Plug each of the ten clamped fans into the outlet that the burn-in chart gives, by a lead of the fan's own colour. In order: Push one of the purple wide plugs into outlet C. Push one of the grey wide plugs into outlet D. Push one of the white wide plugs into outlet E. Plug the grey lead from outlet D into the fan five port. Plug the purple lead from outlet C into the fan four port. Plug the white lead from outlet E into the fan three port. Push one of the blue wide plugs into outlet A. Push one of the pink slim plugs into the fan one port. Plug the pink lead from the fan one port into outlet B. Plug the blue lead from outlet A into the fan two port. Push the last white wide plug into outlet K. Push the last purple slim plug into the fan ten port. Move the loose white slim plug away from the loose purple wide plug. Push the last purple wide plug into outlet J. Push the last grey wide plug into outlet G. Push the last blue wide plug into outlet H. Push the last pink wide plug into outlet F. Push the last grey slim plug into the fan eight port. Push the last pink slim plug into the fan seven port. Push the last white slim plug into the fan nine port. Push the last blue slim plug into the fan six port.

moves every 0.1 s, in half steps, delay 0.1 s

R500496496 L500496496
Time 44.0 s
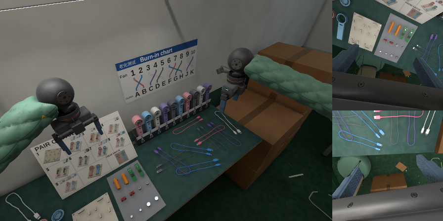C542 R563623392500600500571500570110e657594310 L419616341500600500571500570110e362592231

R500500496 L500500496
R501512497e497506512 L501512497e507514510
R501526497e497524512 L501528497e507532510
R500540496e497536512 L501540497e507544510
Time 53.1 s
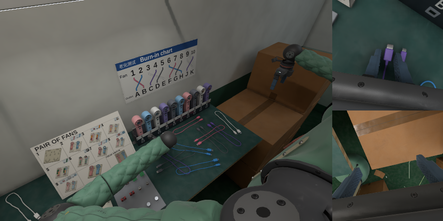C542 R669653471500600500582500557110e748624376 L472709392463588529561500579015e414637280

hold
L499496498
L499478498
L503456501500502500500
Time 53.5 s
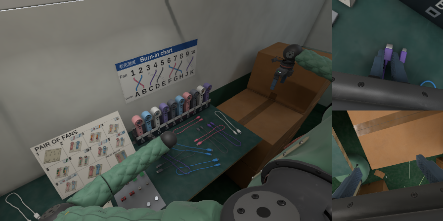C542 R669653471500600500582500557110e748624376 L472708392463588529562500579015e414636280

L516444521500512500500
L534444546501522502500
L552464571500530500500
L558490588500536500500
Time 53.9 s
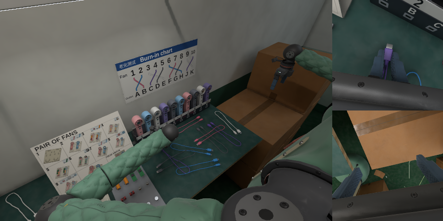C542 R669653471500600500582500557110e748624376 L479698401468588534572500569015e414632289

L539512586500530500500
L515522577502522499500
L494524553
L481520535
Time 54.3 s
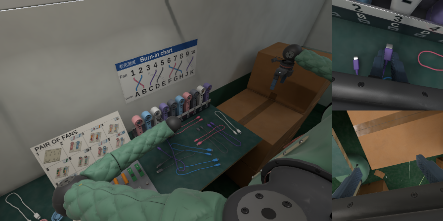C542 R669653472500600500582500557110e747624376 L483703418473588539583500556015e418633301

L485512516
L495502502
hold
hold
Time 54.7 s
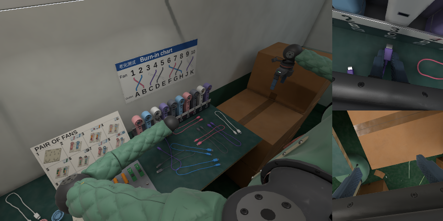C542 R669653471500600500582500557110e748624376 L482704420474588539583500556015e418633302

L493498503
L488498508
L488496508
L490496507
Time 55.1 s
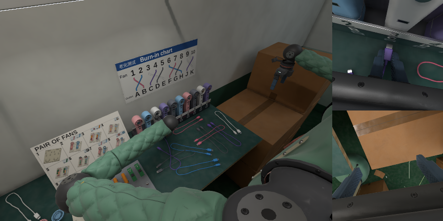C542 R669653471500600500582500557110e748624376 L480704422474588539583500556015e418633302

L491496509
L492496510e507506510
L489496514
L486498517
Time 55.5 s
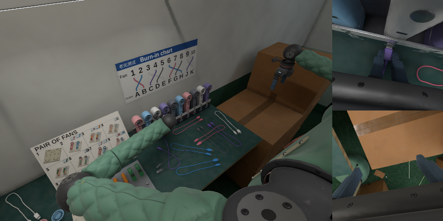C542 R669653471500600500582500557110e748624376 L479704424474589538583500556015e419633303

L488498517
hold
L496498502
L500498496
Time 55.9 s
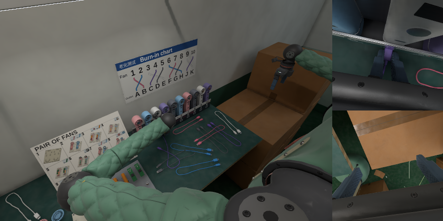C542 R669653471500600500582500557110e747624376 L478704425474589538583500556015e419633303

L502498495
hold
hold
L503496497500502500510
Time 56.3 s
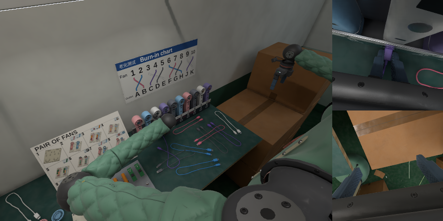C542 R669653472500600500582500557110e748624376 L478704425473588539583500556015e419633303

hold
hold
L498498496
L499488494
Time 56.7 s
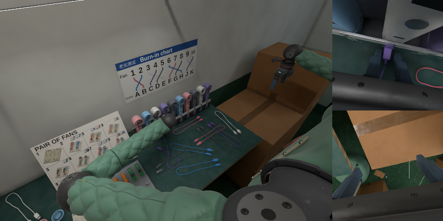C542 R669653471500600500582500557110e748624376 L478704424474588539583500556025e419633303

L505472487
L508458470500490500500
L509452448500474500500
L507460429500460500500
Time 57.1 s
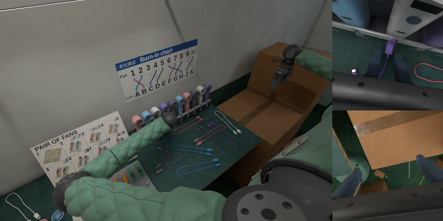C542 R669653471500600500582500557110e748624376 L480697418471588537578500563025e417631301

L502476418500448500500
L497490416500442500500
L497496416500440500500
L498498418500442500500e500502496
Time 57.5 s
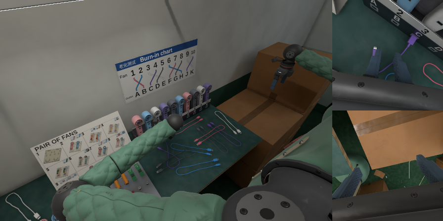C542 R669653471500600500582500557110e748624376 L480694401459588523547499588025e418636295

L497500416498442501500e488468512
L497498416498440501500e480448520
L500502417500442500500e482448519
L499502415500440500500e481446515
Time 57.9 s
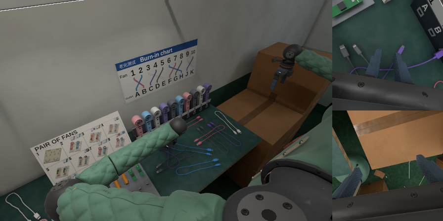C542 R669653472500600500582500557110e748624376 L479694384453588504506499600025e414628296

L499504415497440499500e482446513
L500508417497440499500e484452509
L500510423499444498500e486458504
L502518437499456498500e490464507
